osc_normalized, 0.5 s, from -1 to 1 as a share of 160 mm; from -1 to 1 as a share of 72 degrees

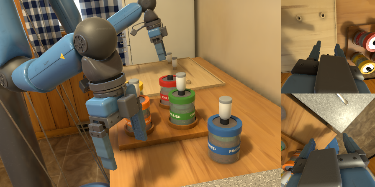R 371 -431 125, 11 -8 -99, -60 -80 0, 94. L 520 153 157, 21 -5 -98, -19 -98 1, 48. Base. Camera 416 -825 410, -1 92 -39, 99 -4 -10

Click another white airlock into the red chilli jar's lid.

[0.000, 0.000, 0.000, 0.000, 0.000, 0.000, -1.00, 0.242, 0.694, -0.140, 0.001, 0.017, 0.186, -0.09, 0.000, 0.000, 0.000]
